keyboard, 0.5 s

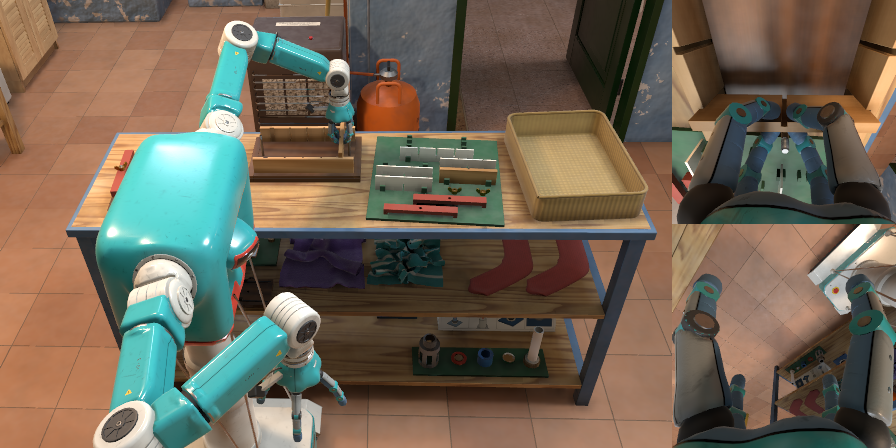R -100 1027 713, 0 100 0, 5 0 100, 126, tips 0 -73 123, 72 0 123, 0 72 123, -72 0 123. L -26 1150 1725, 2 100 0, -68 1 73, 13, tips 0 13 122, 14 0 123, 0 -14 123, -14 0 123. Base. Camera 1240, -2 65 76, 100 4 0

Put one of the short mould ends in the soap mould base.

L> f17 x13 thumb 0 0 1 index 0 0 1
